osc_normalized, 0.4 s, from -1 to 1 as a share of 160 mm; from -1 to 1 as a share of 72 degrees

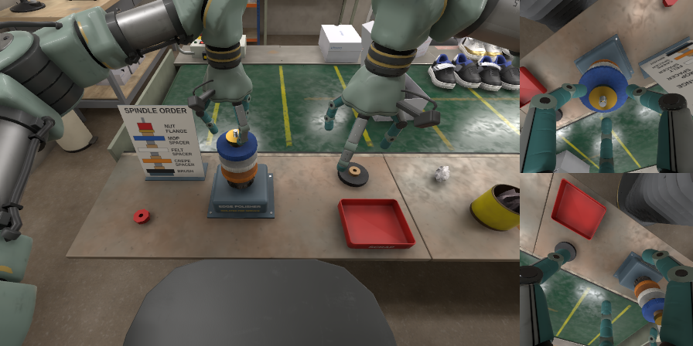R 431 -183 1081, 0 0 -100, -1 100 0, 114, tips 0 -65 146, 56 33 146, -56 33 146. L 509 61 1054, 0 1 -100, 0 100 1, 65, tips 0 41 146, 35 -20 146, -35 -20 146. Base. Head 0 50. Camera 104 -2 1384, 64 0 -77, 0 -100 0

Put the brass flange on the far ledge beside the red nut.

[-0.001, 0.000, 0.001, 0.000, 0.000, 0.000, -0.61, 0.000, 0.000, 0.000, 0.000, 0.000, 0.000, 0.000, 0.000, 0.000, -0.003, -0.013, -0.090, 0.000, 0.000, 0.000, 0.08, 0.000, 0.000, 0.000, 0.000, 0.000, 0.000, 0.000, 0.000, 0.000, 0.000, 0.000, 0.000, 0.000, 0.000]
